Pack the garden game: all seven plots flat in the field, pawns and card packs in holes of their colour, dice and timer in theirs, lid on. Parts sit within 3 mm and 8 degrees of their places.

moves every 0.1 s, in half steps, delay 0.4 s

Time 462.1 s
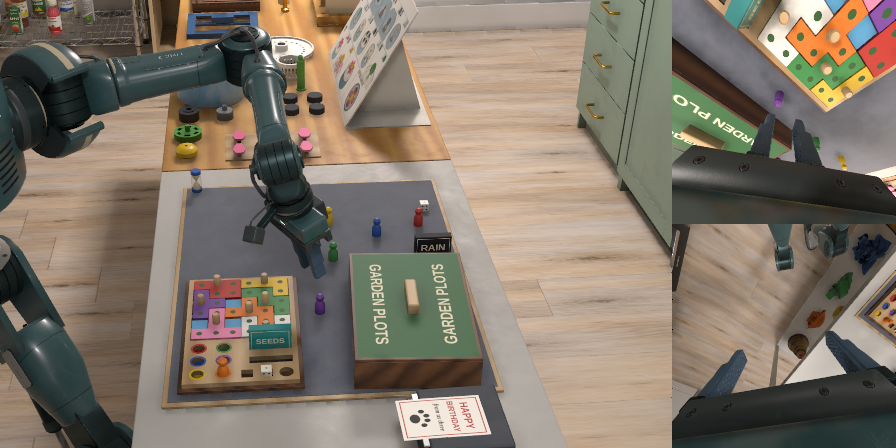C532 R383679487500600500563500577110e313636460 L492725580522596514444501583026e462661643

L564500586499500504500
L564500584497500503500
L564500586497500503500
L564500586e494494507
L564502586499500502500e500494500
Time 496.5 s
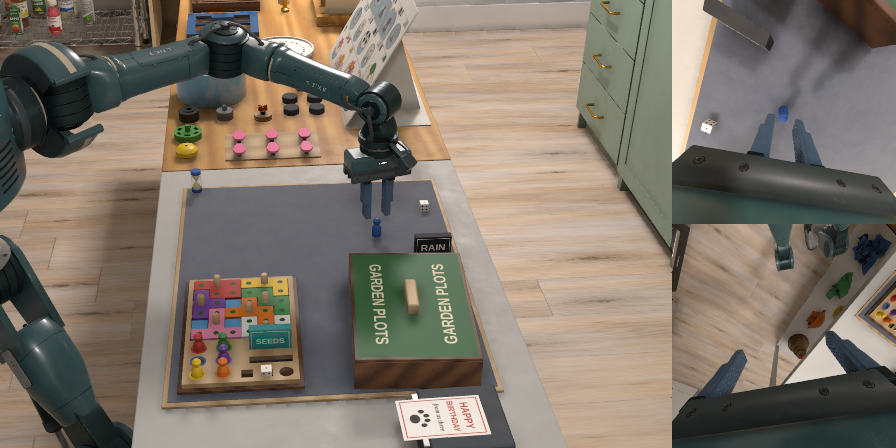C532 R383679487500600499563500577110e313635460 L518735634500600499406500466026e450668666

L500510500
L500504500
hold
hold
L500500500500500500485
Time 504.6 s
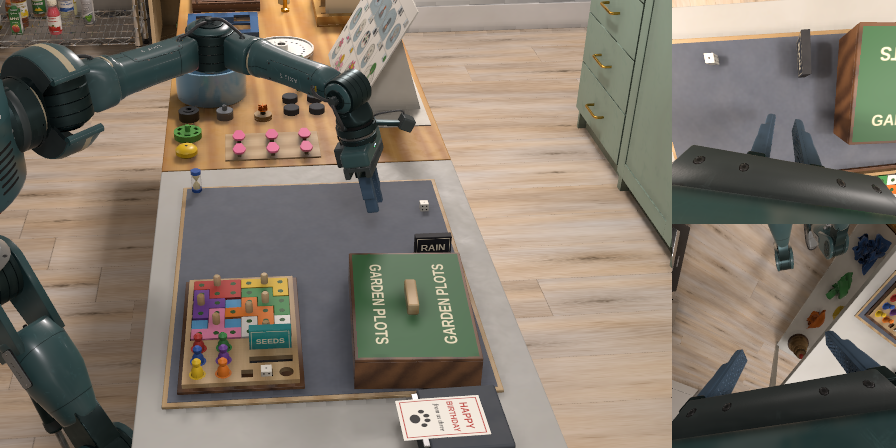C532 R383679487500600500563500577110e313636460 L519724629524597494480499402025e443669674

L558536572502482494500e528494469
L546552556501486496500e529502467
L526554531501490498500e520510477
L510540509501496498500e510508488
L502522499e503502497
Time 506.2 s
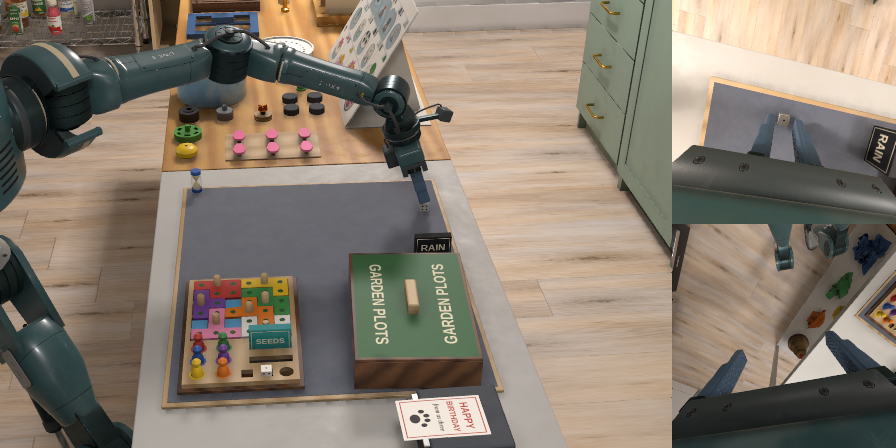C532 R383679487500600499563500577110e313635460 L542739657532595502508499400025e451670664

hold
L500498500500500500485
hold
L500500500
hold
L500498500
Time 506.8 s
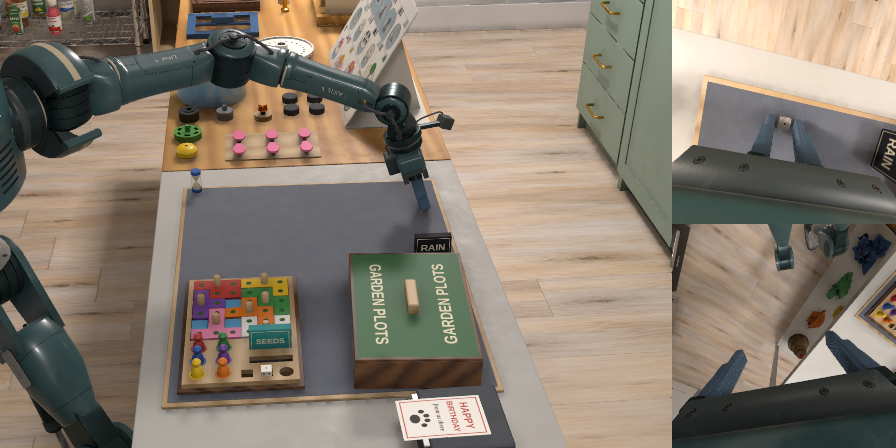C532 R383679487500600499563500577110e313635460 L542741657531595501508499400025e452670663

L500482500500500500494
L497460495
L487440479
L475430459
L461442436
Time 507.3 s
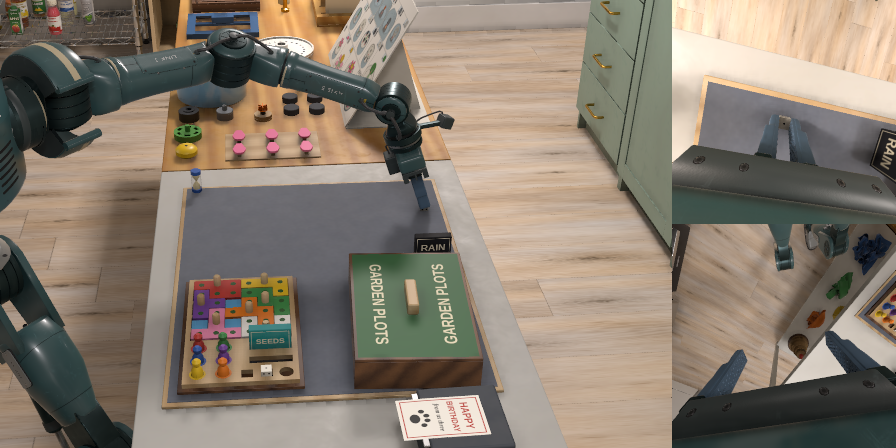C532 R383679487500600499563500577110e313635460 L542740657531595501508499400015e452670663

L450462418
L444482408500500500500
L443496406
L442502407
L441502405
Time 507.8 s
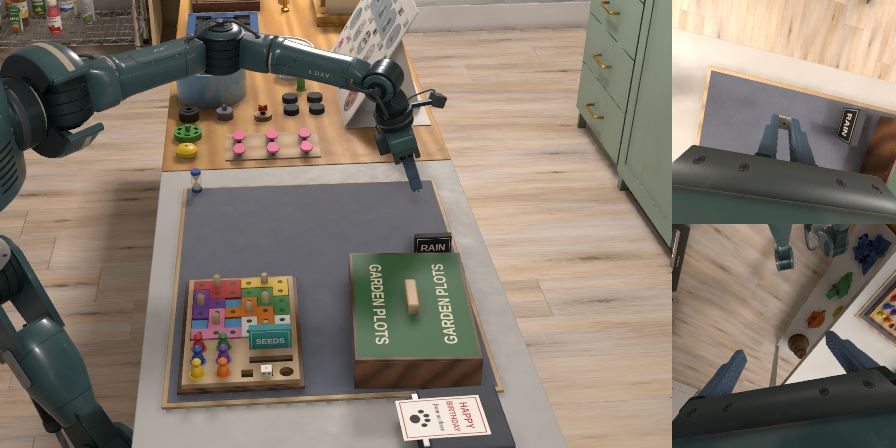C532 R383679487500600499563500577110e313635460 L534725644531595501508499400015e447668670

L441500403
L441500403
Re502500501 L443502406e523488473
L443502406e527486464
L443500406e529486459
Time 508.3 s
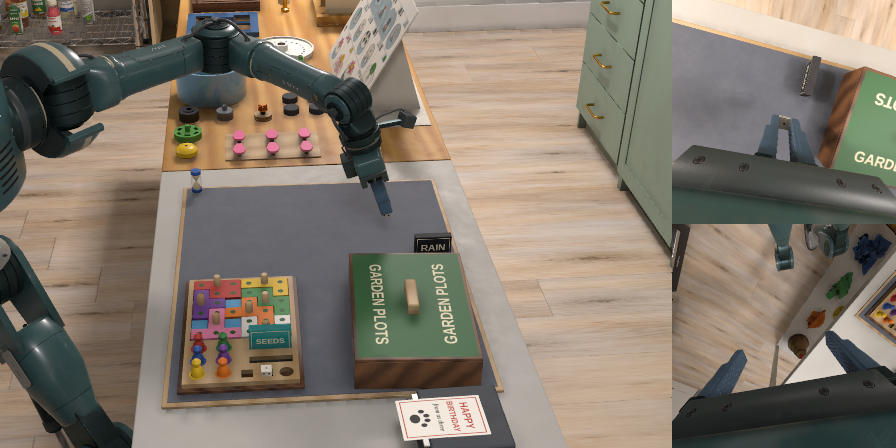C532 R383679487500600499563500577110e313635460 L520724621531595502508499400015e446668671

L442502407e531488453
L442502407e534488443
L443500406e534488437
L443500406e532484428
L443500406e530490428
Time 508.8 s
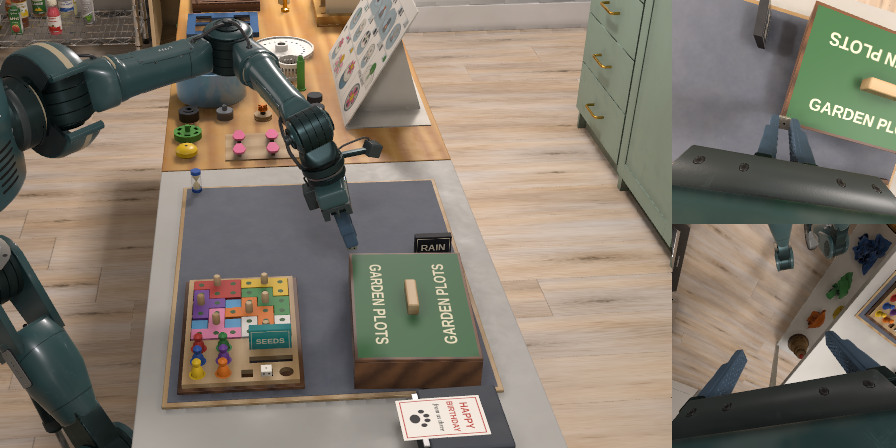C532 R383679487500600499563500577110e313635460 L503725593531595502508499400015e454665660

L444500408e527488418
L443502406
L443500406
L443500406500502500500
L444506408
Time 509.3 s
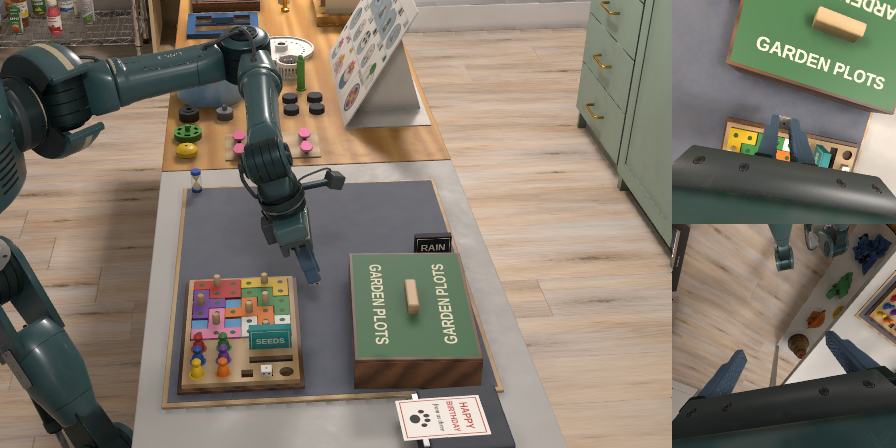C532 R383679487500600499563500577110e313635460 L487725568531595502508499400015e463661641

L445512410
L448528415
L458544431e493518420
L477548460e494516452
L492542485
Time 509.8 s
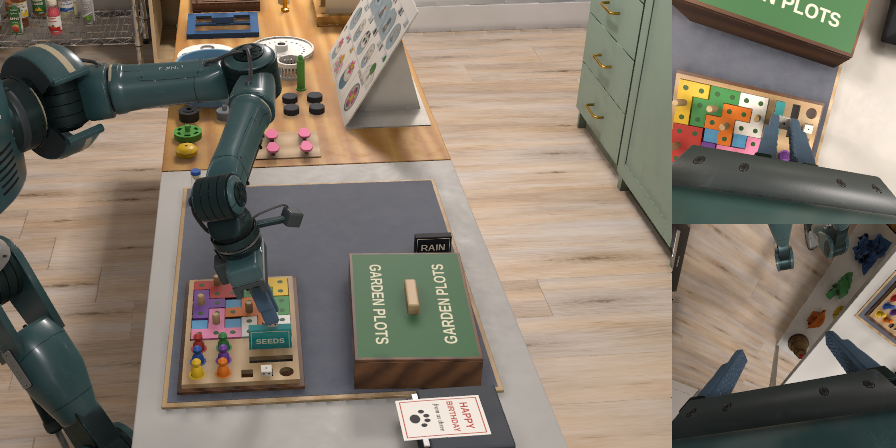C532 R383679487500600499563500577110e313636460 L472726542531595502507500400015e466660615

L498526499
hold
hold
hold
L501502502
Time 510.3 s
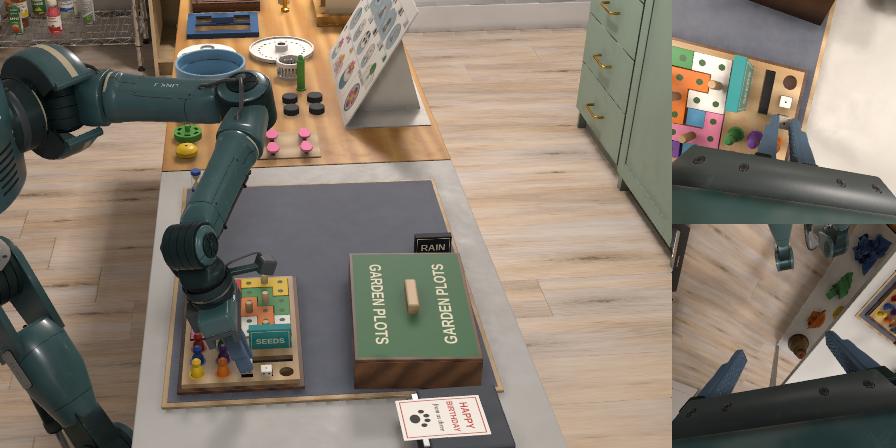C532 R383679487500600499563500577110e313636460 L466736533531595502507500400015e465665603

L501506502
L499510502
L499510502
L500510500499500502500
L500512500
hold
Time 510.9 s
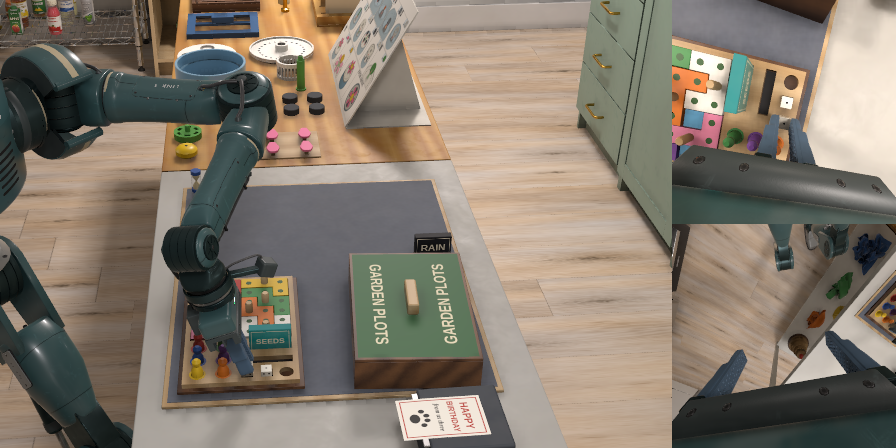C532 R383679487500600499563500577110e313636460 L466737533531595502507500400015e465665603

hold
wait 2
L500500500500500500510
L500500500500500500508
hold
hold
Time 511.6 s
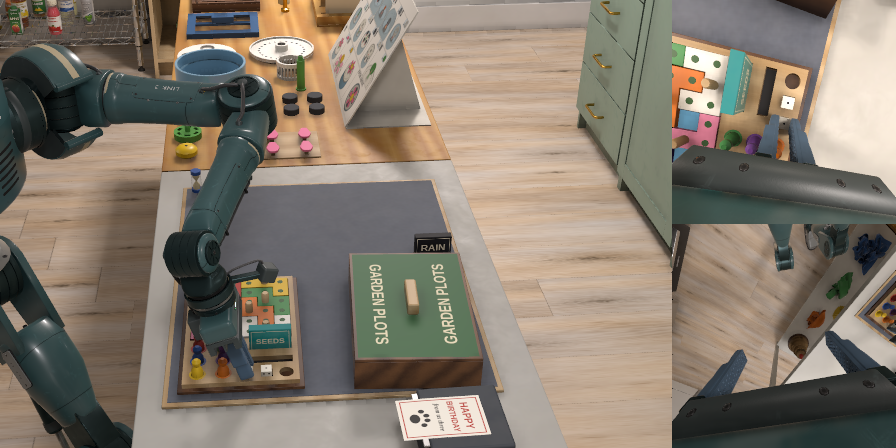C532 R383679487500600499563500577110e313636460 L466739533530595502507499400015e465666603

L500498500
L502482501
L505460504
L519440520
L534430539499500502500
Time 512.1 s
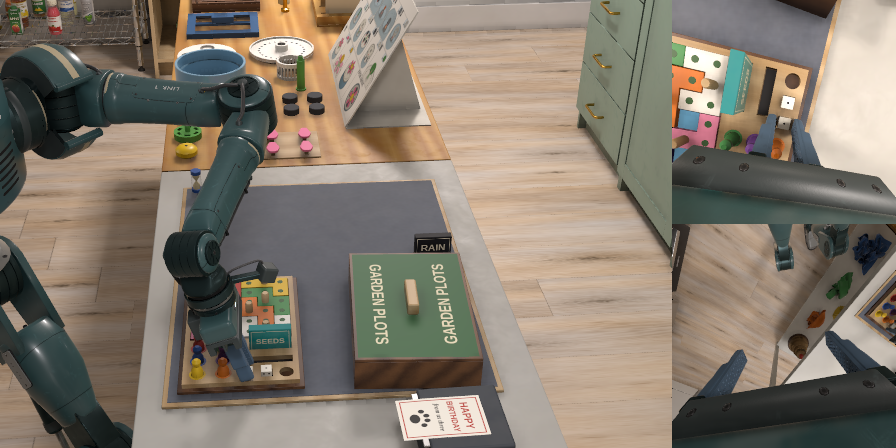C532 R383679487500600499563500577110e313636460 L466739533530595502507499400023e465666603

L553446560
L566468572499500504500
L573486578e499496585
L575494583501500504500e495496580
L573500583
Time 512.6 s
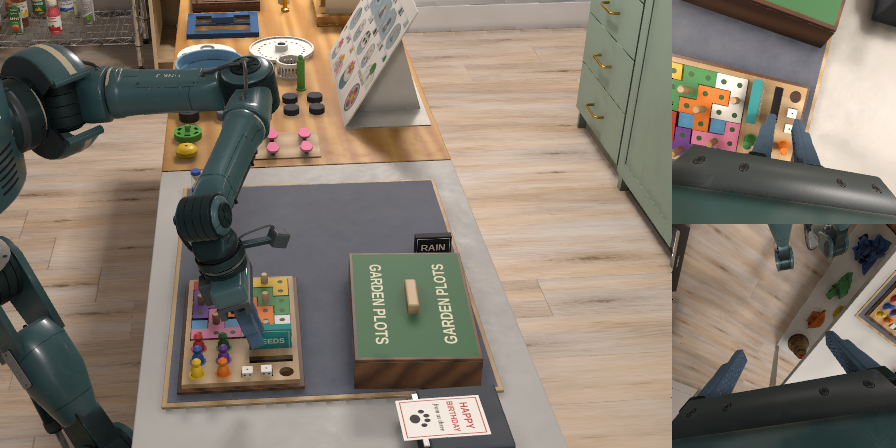C532 R383679487500600500563500577110e313636460 L473725541529596501507499400023e466660614

L572502580501500504500
L574502581
L574500581499500504500
L574500581499500504500
L574500581501500504500
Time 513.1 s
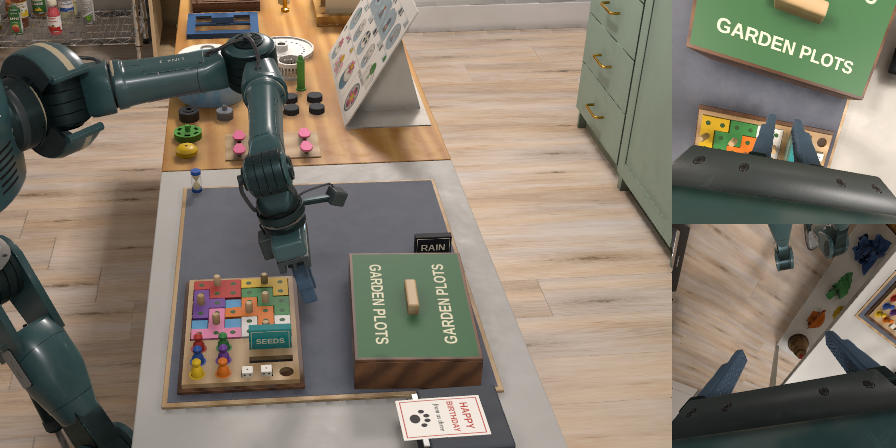C532 R383679487500600500563500577110e313636460 L493723563525597501507499400023e464661636

L572500580
L574500581499500502500
L574500581499500504500e493498515
L574500581
L574500579501500502500
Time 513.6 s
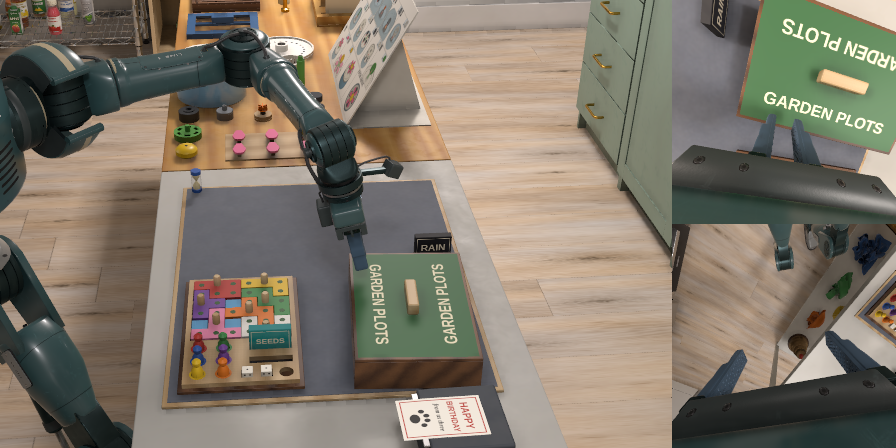C532 R383679487500600500563500577110e313636460 L511723583522598500507499400023e461663646

L572506580501500502500
L571514578501500502500
L565522570
L541530544500500500500
L518534518
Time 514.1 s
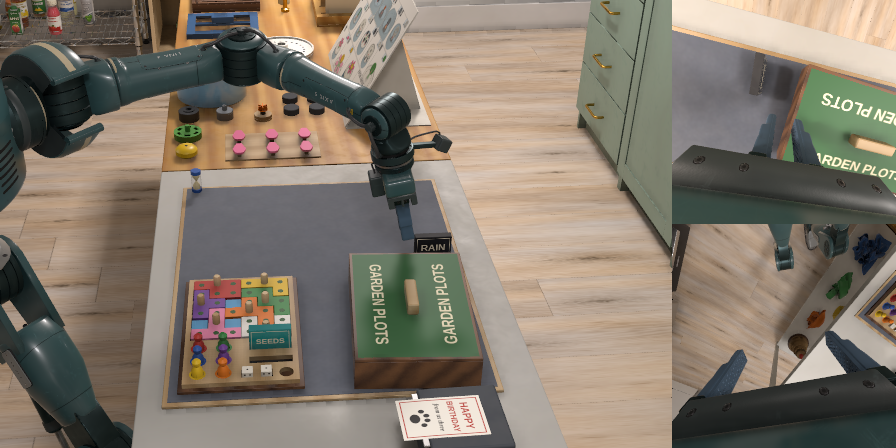C532 R383679487500600499563500577110e313635460 L533724607519598500507498400023e460665649

L503524503
hold
hold
hold
L500508500
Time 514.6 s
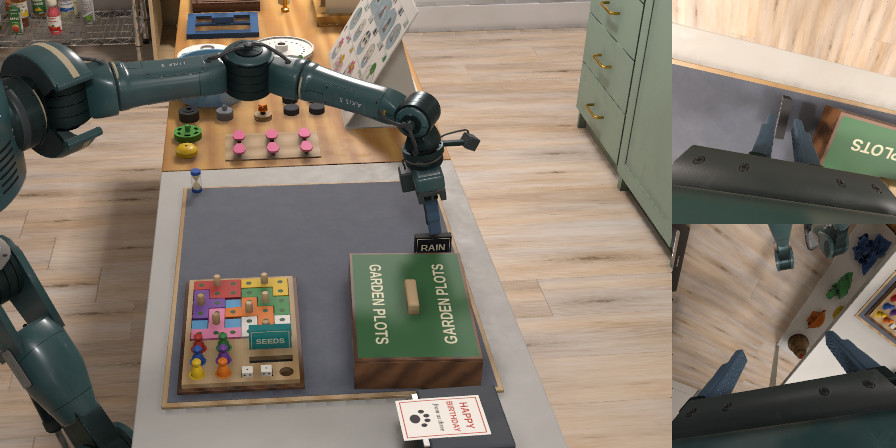C532 R383679487500600499563500577110e313635460 L542730617518598500507498400023e462668643

L500518500
L500524500
L500526500
L500524500502500501500
L500518500
L500510500
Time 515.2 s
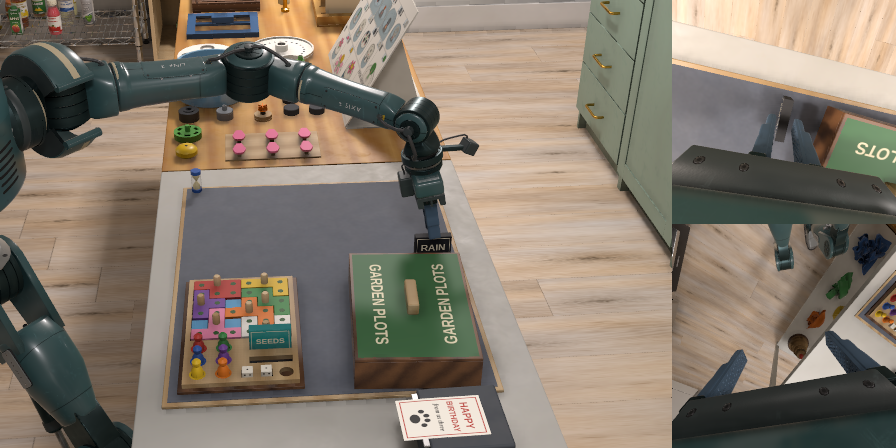C532 R383679487500600499563500577110e313635460 L542733617518598500507498400023e462669643

hold
hold
L501500498500500500487
hold
hold
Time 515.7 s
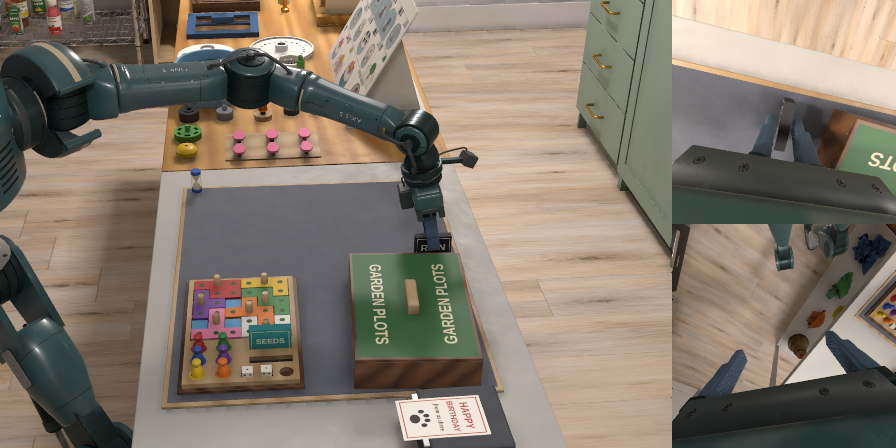C532 R383679487500600499563500577110e313635460 L542738617518598500507499400023e463671642

hold
L500496500
L500482500500500500496
L496462499500500500505
L486440485
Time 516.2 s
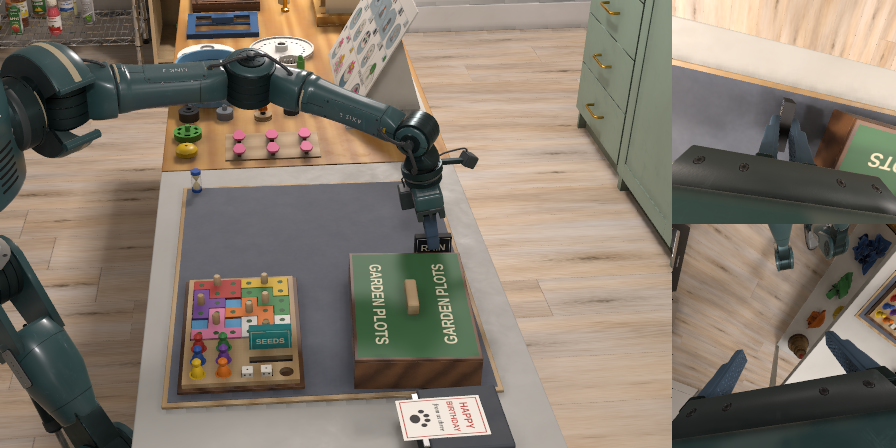C532 R383679487500600499563500577110e313635460 L542738617518598500507499400014e463671642

L472426469
L455438449
L440460434e489478522
L433480425e492480514
L429492422e496488505
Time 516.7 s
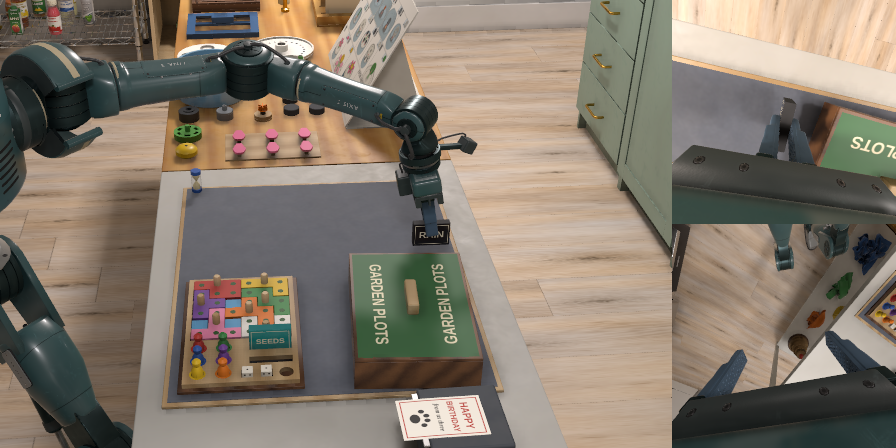C532 R383679487500600499563500577110e313635460 L539726614518598500507499400013e461666646

L428498420
L428498420
L428500420
L428500420
L430500420
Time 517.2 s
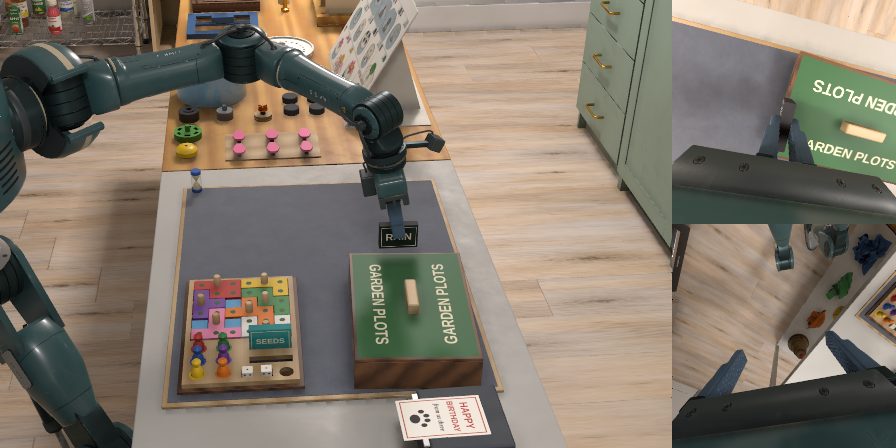C532 R383679487500600500563500577110e313636460 L523720596518598501507500400013e460663649

L432500421
L430502420e511488455
L428502420
L428500420
L430500420498500501500
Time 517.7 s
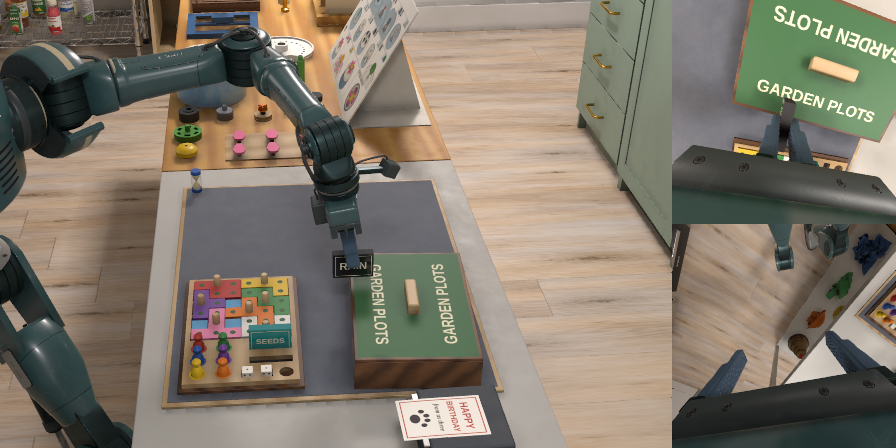C532 R383679487500600499563500577110e313635460 L504720575518598501507500400013e462662643

L430502420
L433510425
L445532440500500500500e502500438
L464550460e501512454
L483552480
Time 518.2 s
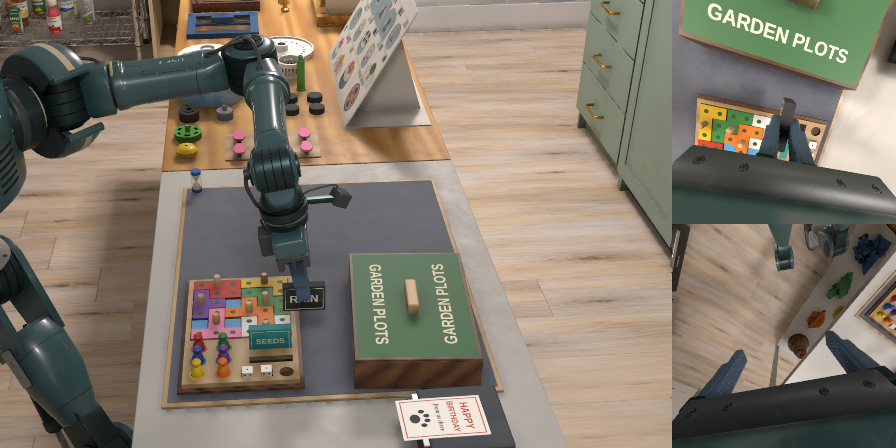C532 R383679487500600499563500577110e313636460 L483721551517598500507499400013e465659625

L496542493
L500522500
hold
hold
hold
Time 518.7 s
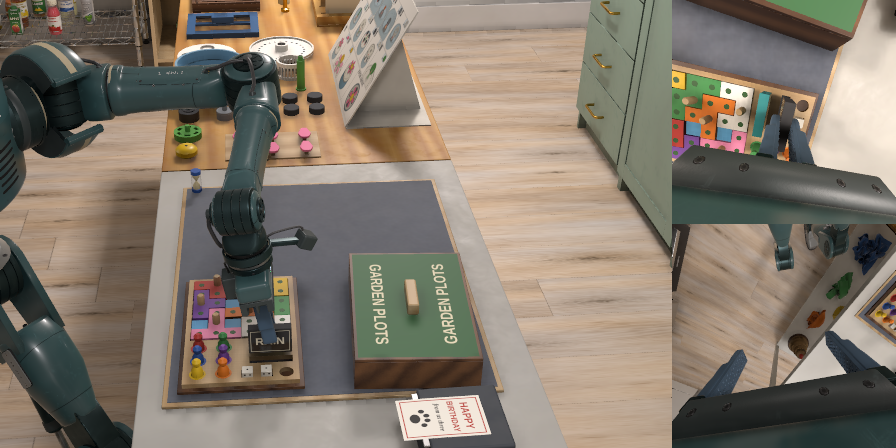C532 R383679487500600499563500577110e313635460 L475731541517599501507499400013e466662615

L501504502
L501508502
L501510502
L499512502
L500514500
L500512500
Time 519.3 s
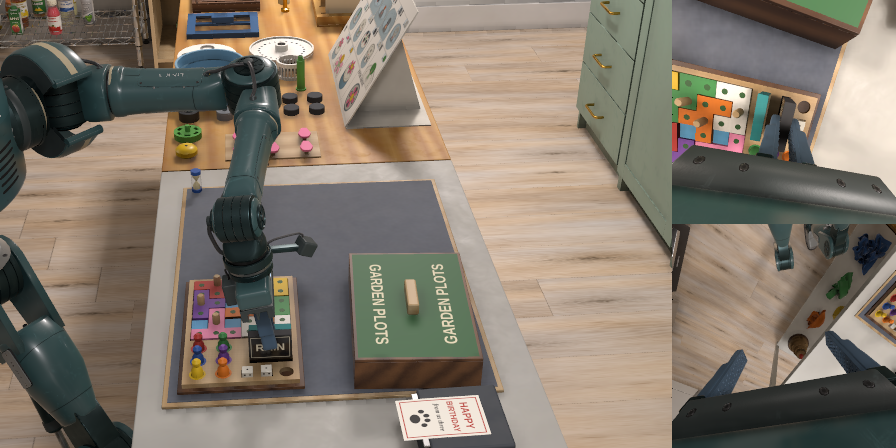C532 R383679487500600499563500577110e313635460 L475733541517599500507499400013e466664615

L500506500
hold
hold
L500500500500500500510
L500500500502500501507
